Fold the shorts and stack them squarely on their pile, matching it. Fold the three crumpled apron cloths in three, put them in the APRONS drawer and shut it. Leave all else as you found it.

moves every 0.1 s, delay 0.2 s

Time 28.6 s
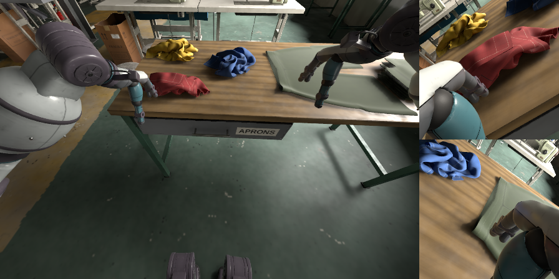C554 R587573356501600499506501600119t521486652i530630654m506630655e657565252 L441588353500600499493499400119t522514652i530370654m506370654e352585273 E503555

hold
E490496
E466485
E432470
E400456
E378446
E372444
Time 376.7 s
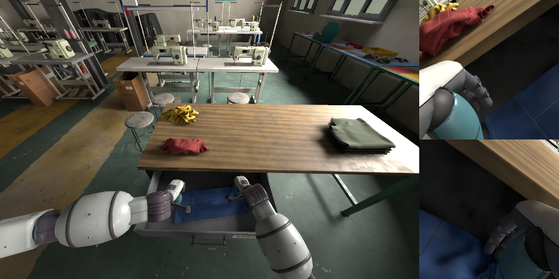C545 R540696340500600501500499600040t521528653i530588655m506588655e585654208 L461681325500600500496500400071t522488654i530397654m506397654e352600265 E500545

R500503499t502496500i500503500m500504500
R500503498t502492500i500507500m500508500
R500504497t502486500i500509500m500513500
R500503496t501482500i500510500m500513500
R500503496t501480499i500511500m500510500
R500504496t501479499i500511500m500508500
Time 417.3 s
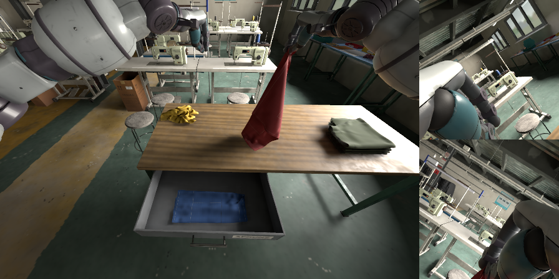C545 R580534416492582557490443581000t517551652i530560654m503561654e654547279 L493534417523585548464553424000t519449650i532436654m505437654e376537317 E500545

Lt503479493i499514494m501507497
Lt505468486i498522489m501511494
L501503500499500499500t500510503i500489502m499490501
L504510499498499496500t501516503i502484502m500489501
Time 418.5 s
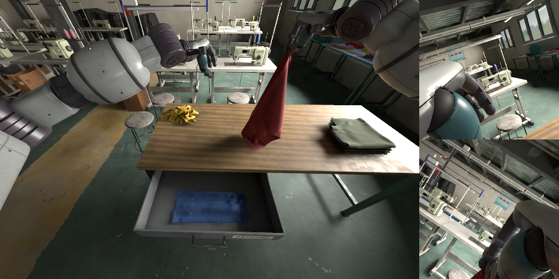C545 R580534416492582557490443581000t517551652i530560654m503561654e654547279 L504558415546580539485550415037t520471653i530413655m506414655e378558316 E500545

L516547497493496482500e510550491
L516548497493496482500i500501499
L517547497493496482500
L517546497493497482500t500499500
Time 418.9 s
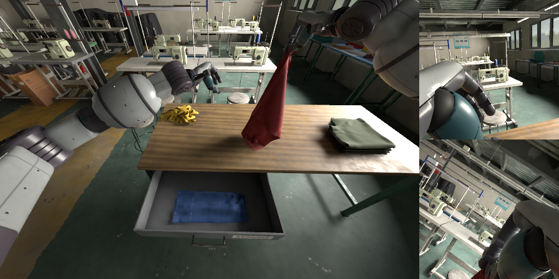C545 R580534416492582557490443581000t517551652i530560654m503561654e654547279 L510575413561572534499543410035t521470653i530414655m506414655e380573315 E500545

L519545497493497482500e520552485
L521543499493496482500e523550484
L523540500493496482500
L525538501493497482500
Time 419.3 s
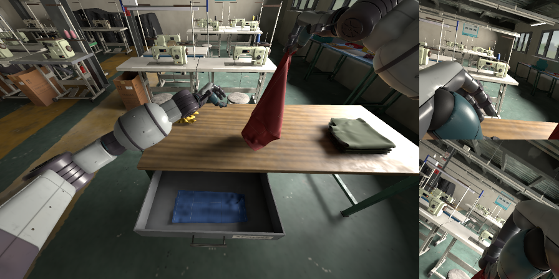C545 R580534416492582557490443581000t517551652i530560654m503561654e654547279 L518592412576558530513532406034t521469653i530415654m506414655e387594309 E500545

L526536502493497483500
L525531503494496485500
L522525502495496487500
L518519502496497489500
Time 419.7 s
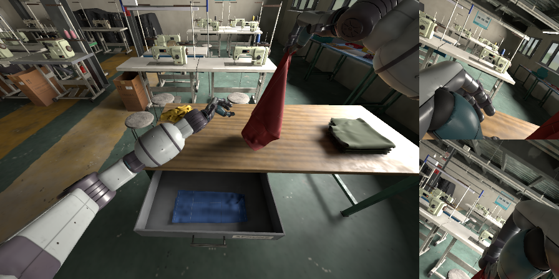C545 R580534416492582557490443581000t517551652i530560654m503561654e654547279 L530608412587540528524515404034t521469653i530415654m506414655e403617301 E500545

L513513501498498492500
L507506501499499496500e509508496
hold
hold
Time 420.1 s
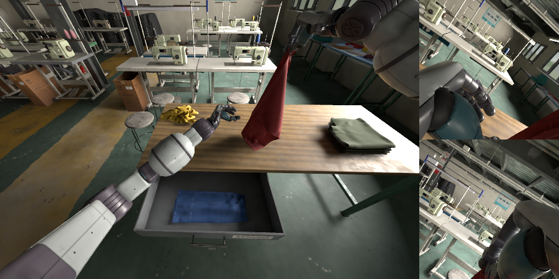C545 R580534416492582557490443581000t517551652i530560654m503561654e654547279 L535614413591531529528508404034t521469653i530415654m506414655e412625297 E500545

hold
L500500499
hold
hold
hold
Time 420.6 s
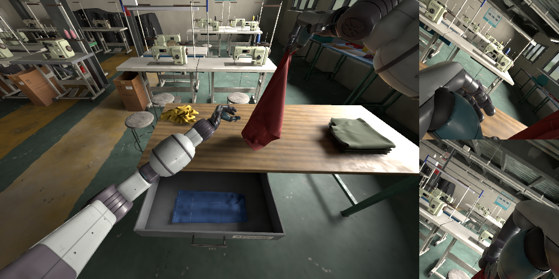C545 R580534416492582557490443581000t517551652i530560654m503561654e654547279 L536614413591531529528508404034t521469653i530415654m506414655e412625297 E500545

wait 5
L504498499501503499500
L508496498502506498500
L514494497504509496500
L518494496504512495500
L520494497505514495500
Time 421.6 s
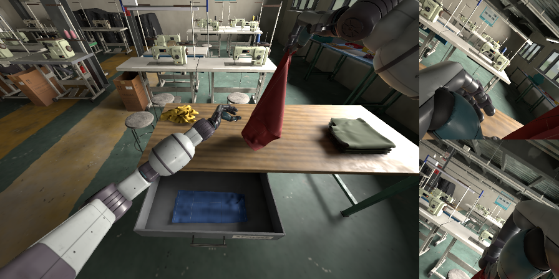C545 R580534416492582557490443581000t517551652i530560654m503561654e654547279 L537613412592529526524509403034t521469653i530415654m506414655e411623298 E500545

L520495499505514495500
L520498500504512496500
L521499500503509497500
L522500500502505498500
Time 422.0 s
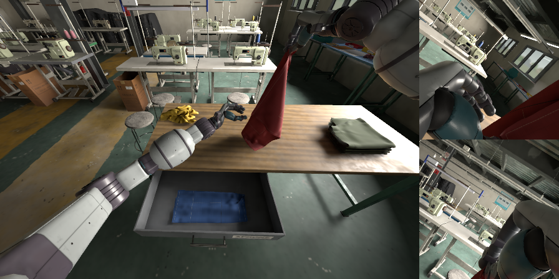C545 R580534416492582557490443581000t517551652i530560654m503561654e654547279 L546610410597521511508515401034t521469653i530415654m506414655e409615305 E500545

L523501500
L524502500
L524502500
L518504500
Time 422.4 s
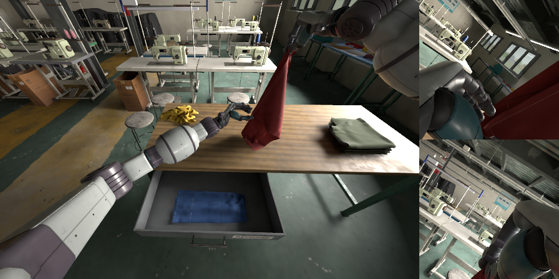C545 R580534416492582557490443581000t517551652i530560654m503561654e654547279 L554610410598517503500518402034t521469653i530415654m506414655e414610311 E500545

L512503500
L505501500
L501500500500500500500
L499500500
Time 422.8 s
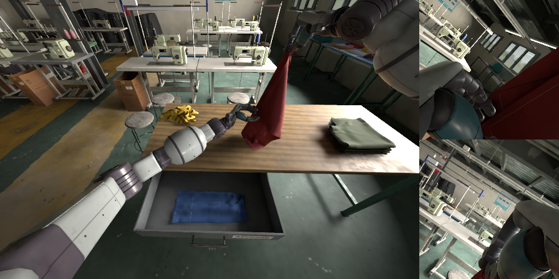C545 R580534416492582557490443581000t517551652i530560654m503561654e654547279 L562611410598518503500517402034t521469653i530415654m506414655e421612311 E500545

hold
hold
hold
hold
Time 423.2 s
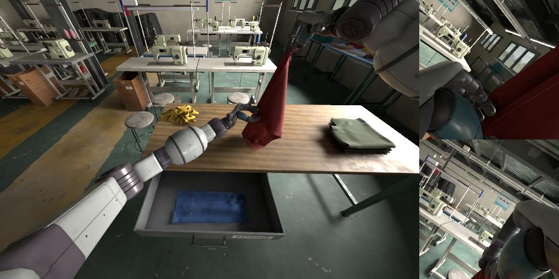C545 R580534416492582557490443581000t517551652i530560654m503561654e654547279 L563611410598518503500517402034t521469653i530415654m506414655e422612312 E500545

hold
hold
hold
hold
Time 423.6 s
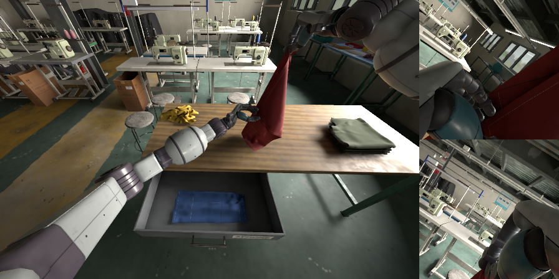C545 R580534416492582557490443581000t517551652i530560654m503561654e654547279 L563611410598518503500517402034t521469653i530415654m506414655e422612312 E500545

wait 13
L500505500
L499511500
L499518500
L499521500
L499521499
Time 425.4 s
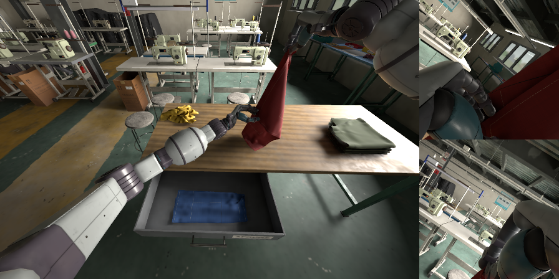C545 R580534416492582557490443581000t517551652i530560654m503561654e654547279 L562613410598518503500517402034t521469653i530415654m506414655e422613311 E500545

L499520497
L501517493499501500500
L504514488
L504509488500500500500
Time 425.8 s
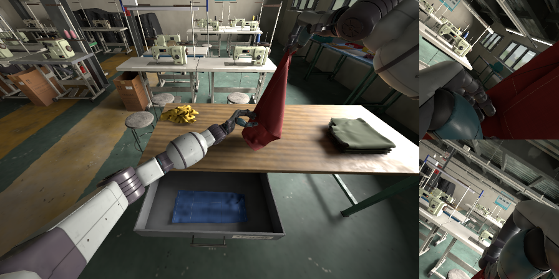C545 R580534416492582557490443581000t517551652i530560654m503561654e654547279 L562622409598518503500517402034t521469653i530415654m506414655e423616309 E500545

L504507489
L502502494
hold
hold
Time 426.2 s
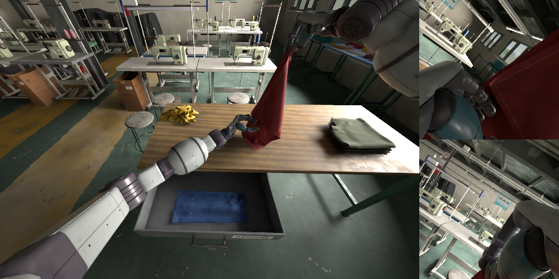C545 R580534416492582557490443581000t517551652i530560654m503561654e654547279 L563626405598518503500517401034t521469653i530415654m506414655e424620305 E500545

hold
hold
hold
hold
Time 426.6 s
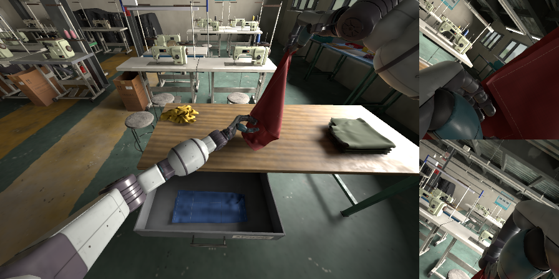C545 R580534416492582557490443581000t517551652i530560654m503561654e654547279 L563626404598518503500517401034t521469653i530415654m506414655e424621305 E500545

hold
hold
hold
hold
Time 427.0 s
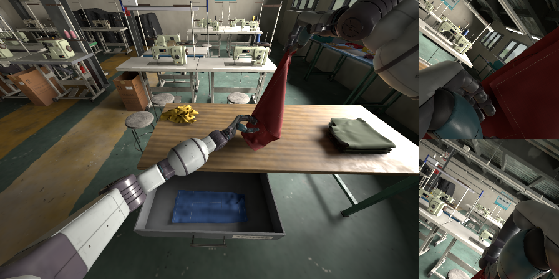C545 R580534416492582557490443581000t517551652i530560654m503561654e654547279 L563626404598518503500517401034t521469653i530415654m506414655e424621305 E500545

hold
hold
hold
hold
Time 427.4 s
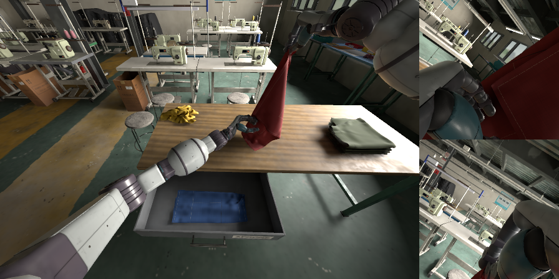C545 R580534416492582557490443581000t517551652i530560654m503561654e654547279 L563626404598518503500517401034t521469653i530415654m506414655e424621305 E500545

hold
hold
hold
hold
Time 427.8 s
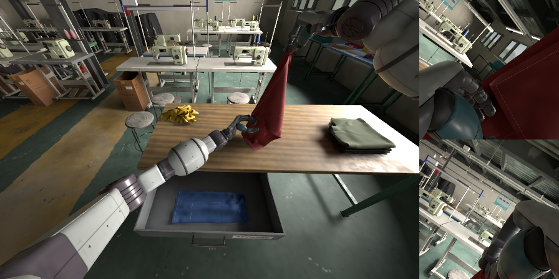C545 R580534416492582557490443581000t517551652i530560654m503561654e654547279 L563626404598518503500517401034t521469653i530415654m506414655e424621305 E500545

hold
hold
hold
L499497501
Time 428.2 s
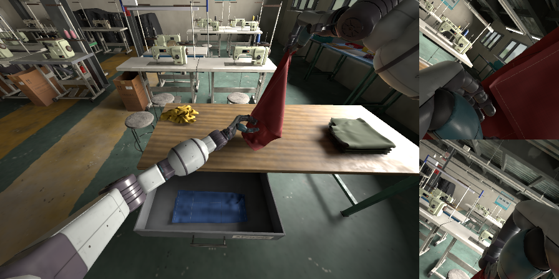C545 R580534416492582557490443581000t517551652i530560654m503561654e654547279 L563626404598518503500517401034t521469653i530415654m506414655e424621305 E500545

L497493502
L495488504
L494485504
L495483502
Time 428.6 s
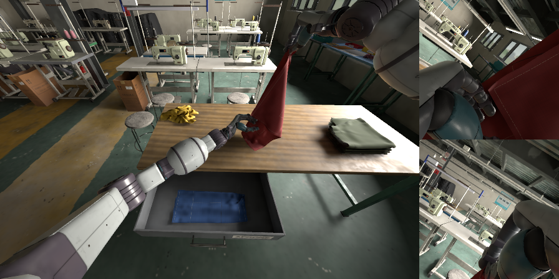C545 R580534416492582557490443581000t517551652i530560654m503561654e654547279 L563624405598518503500517401034t521469653i530415654m506414655e423620305 E500545

L496483501
L496482500
L497481500
L497482500e493492505
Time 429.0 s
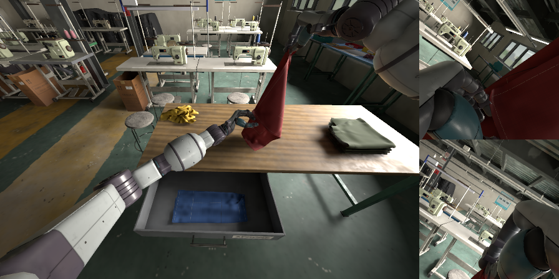C545 R580534416492582557490443581000t517551652i530560654m503561654e654547279 L561618406598518503500517401034t521469653i530415654m506414655e420617307 E500545

L498483500e494491505
L498486500e495493504
L499490500e497495503
L500496499e498498501
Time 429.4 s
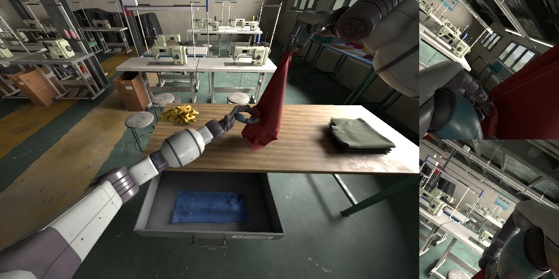C545 R580534416492582557490443581000t517551652i530560654m503561654e654547279 L560610406598518503500517401034t521469653i530415654m506414655e418614309 E500545

Le500499501
hold
hold
hold
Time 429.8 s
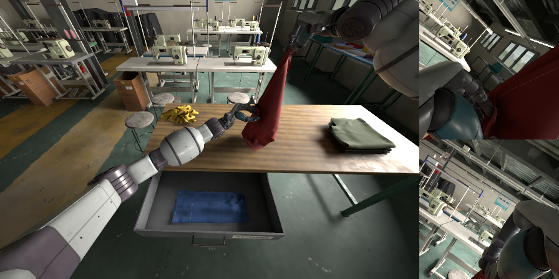C545 R580534416492582557490443581000t517551652i530560654m503561654e654547279 L560608406598518503500517401034t521469653i530415654m506414655e417613310 E500545

hold
hold
hold
hold
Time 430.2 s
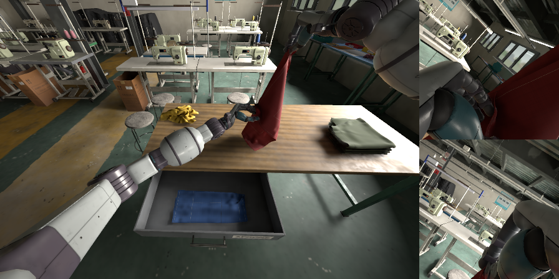C545 R580534416492582557490443581000t517551652i530560654m503561654e654547279 L560608406598518503500517401034t521469653i530415654m506414655e417613310 E500545

hold
hold
hold
hold
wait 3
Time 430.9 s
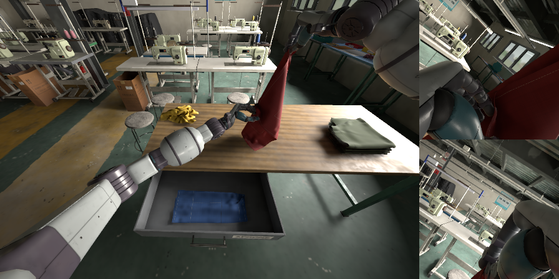C545 R580534416492582557490443581000t517551652i530560654m503561654e654547279 L560608406598518503500517401034t521469653i530415654m506414655e417613310 E500545

hold
hold
hold
hold
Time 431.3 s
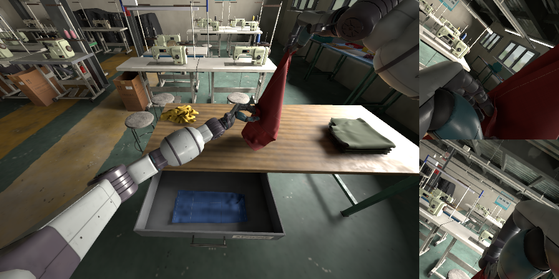C545 R580534416492582557490443581000t517551652i530560654m503561654e654547279 L560608406598518503500517401034t521469653i530415654m506414655e417613310 E500545

hold
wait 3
R500500500500498500500 L500501500499500499500t500504500i500496500m500497500
R500500500500497500500 L500503500496500499500t500507500i500493500m500493500
R501500500500496500500 L501506500494499500500t500510500i500490500m500490500
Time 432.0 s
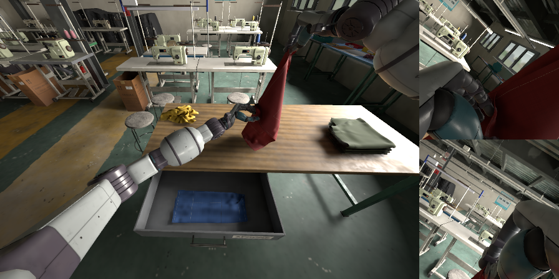C545 R580534416492582557489443581000t517551652i530560654m503561654e654547279 L560608406598518503500517401034t521469653i530415654m506414655e417613310 E500545

R501500500500494500500 L502506500493499500500t500511500i500489500m500489500
R501500500500493500500 L502508499491500500500t500511500i500490500m500490500
R501500500500493500500e503495495 L502508499490500500500
R501499500500492500500 L502508499490499500500
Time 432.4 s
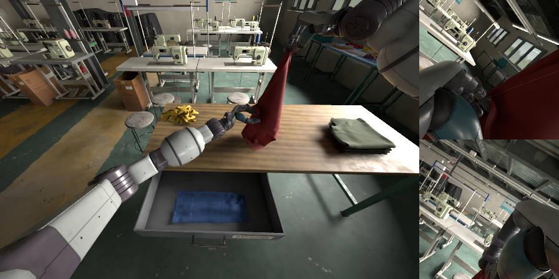C545 R580534416488582556484443580000t517551652i530560654m503561655e655547278 L560611406599517502500508400058t521481653i530403654m506402655e417613310 E500545

R501499500500492500500 L502509498490499500500
R501500500500492500500 L502509498490499500500
R501500501500492500500 L502508499490499500500e498492507
R500500502500493500500 L503508498489500501500e498490507
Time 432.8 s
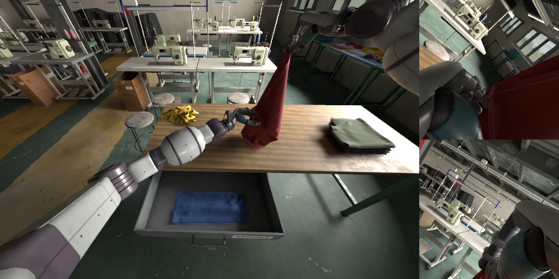C545 R580534416483582554475443578000t517551652i529559654m503561655e656545277 L561614405599517500501493400067t521486653i530398654m506398655e417611311 E500545

R499500503500493500500 L502508497489500501500e498492506
R498499504500493500500 L503507496490500501500e499493505
R497500504500493500500 L502509495490499501500e499495504
R497499504500493500500 L502507496491500500500
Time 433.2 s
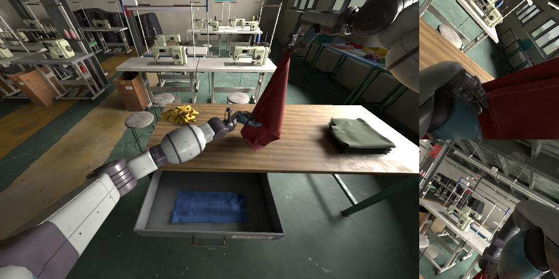C545 R580534417477582553467443575000t517551652i529559654m503561655e656545276 L562617404599517498502478402068t521486653i530398654m506398655e417608313 E500545

R497500504500494501500m504487493 L502506496492500500500
R498500504500496501500 L502505497494500500500
R498500503500497500500 L502503497495500501500
hold
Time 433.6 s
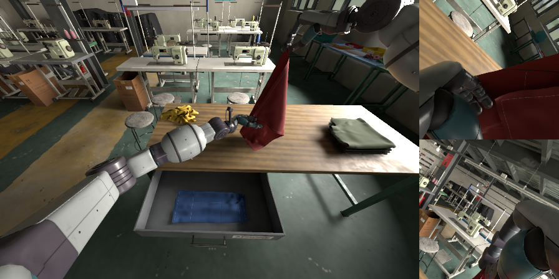C545 R579534418472582550461443572000t517551652i529559654m503561655e654546279 L563620402599516497502466406068t521486653i530398654m506398655e416606314 E500545

R500500500500499500500
R500500500
hold
hold
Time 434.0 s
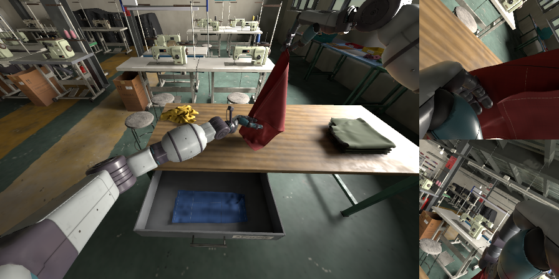C545 R578534419471582550459443571000t517551652i529559654m504561655e654546280 L564621401598517496503463407068t521486653i530398654m506398655e417606315 E500545

hold
hold
hold
hold
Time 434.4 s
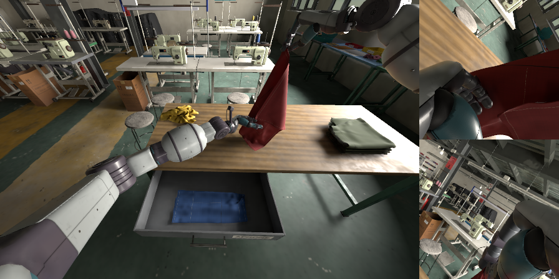C545 R578534419471582550459443571000t517551652i529559654m504561655e654546280 L563621401598517496503463407068t521486653i530398654m506398655e416606315 E500545

hold
hold
hold
hold
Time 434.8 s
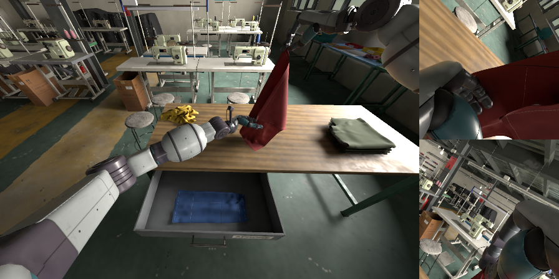C545 R578534419471582550459443571000t517551652i529559654m504561655e654546280 L563621401598517496503463407068t521486653i530398654m506398655e416606315 E500545

hold
hold
hold
hold
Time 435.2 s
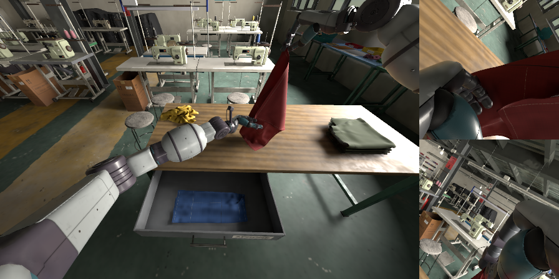C545 R578534419471582550459443571000t517551652i529559654m504561655e654546280 L563621401598517496503463407068t521486653i530398654m506398655e416606315 E500545

hold
hold
hold
hold
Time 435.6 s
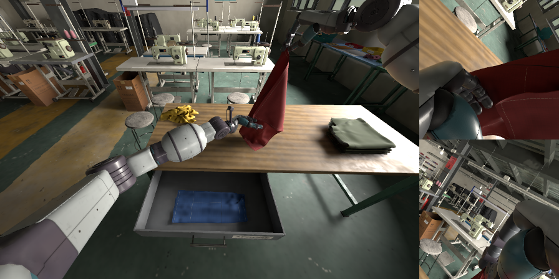C545 R578534419471582550459443571000t517551652i529559654m504561655e654546280 L563621401598517496503463407068t521486653i530398654m506398655e416606315 E500545

hold
hold
hold
hold
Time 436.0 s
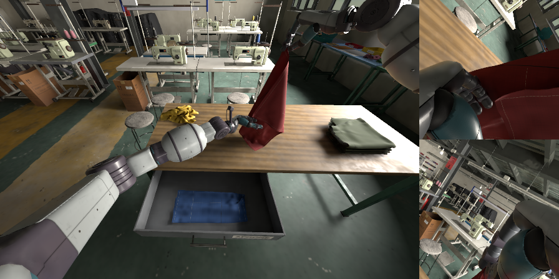C545 R578534419471582550459443571000t517551652i529559654m504561655e654546280 L563621401598517496503463407068t521486653i530398654m506398655e416606315 E500545

hold
hold
hold
hold
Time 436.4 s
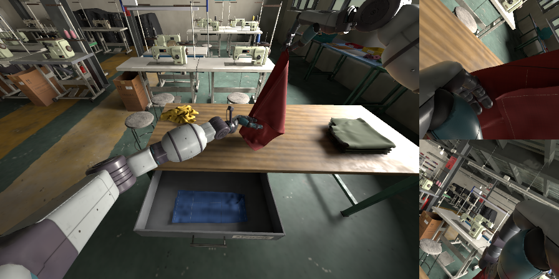C545 R578534419471582550459443571000t517551652i529559654m504561655e654546280 L563621401598517496502463407068t521486653i530398654m506398655e416606315 E500545

hold
hold
hold
hold
